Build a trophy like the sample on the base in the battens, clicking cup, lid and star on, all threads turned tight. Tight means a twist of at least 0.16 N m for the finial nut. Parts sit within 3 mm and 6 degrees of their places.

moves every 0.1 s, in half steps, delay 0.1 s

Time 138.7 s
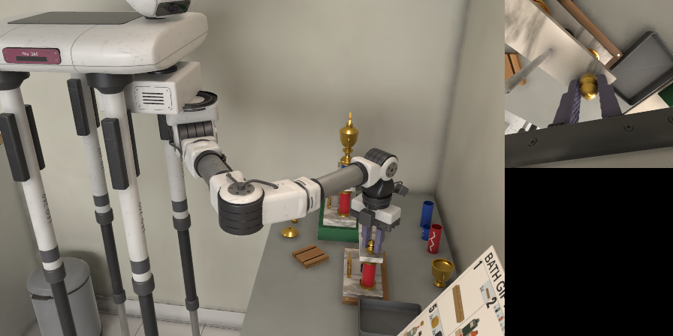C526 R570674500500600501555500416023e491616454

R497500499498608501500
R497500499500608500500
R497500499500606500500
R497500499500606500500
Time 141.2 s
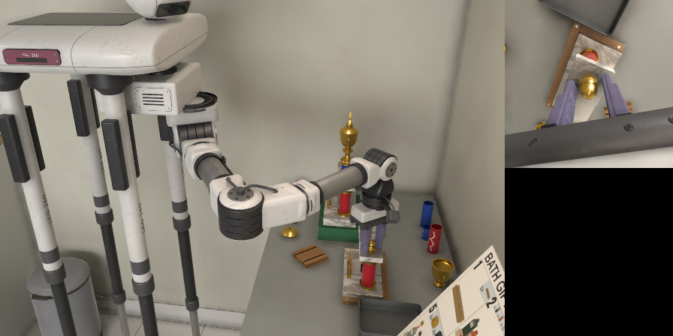C526 R569674499500600500416500446034e491618454

R498500501501392502500
R500500500500392500500
R500500500500392500500e500500500
R500500500500394500500
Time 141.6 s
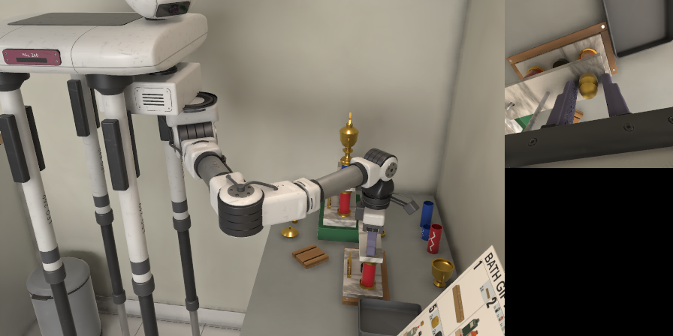C526 R569674499500600500492500400034e491617454

R500500500500394500500
R500498500500392500500
R500500500500392500500
R500500500500392500500
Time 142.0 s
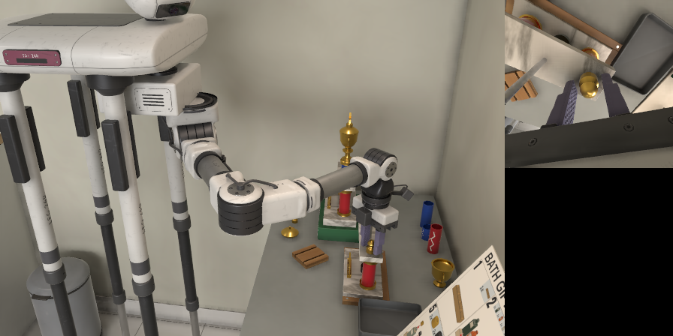C526 R569674499500600500559500420034e491616454

R500500500501392502500e500502500
R500500500501392502500
R500500500500392500500
R500500500500392500500
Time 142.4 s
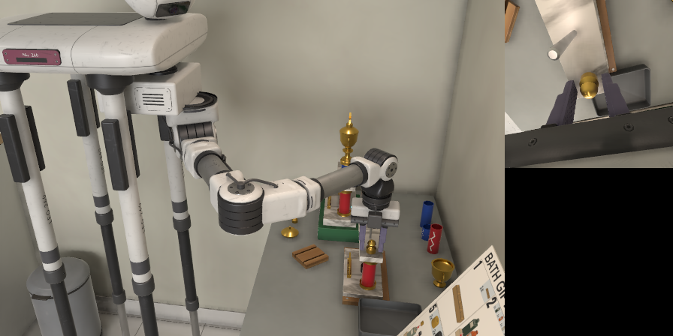C526 R569674499500600500600500499034e491615454

R500500500500394500500
R500500500500394500500e497502499
R500500500500392500500
R500500500501392502500
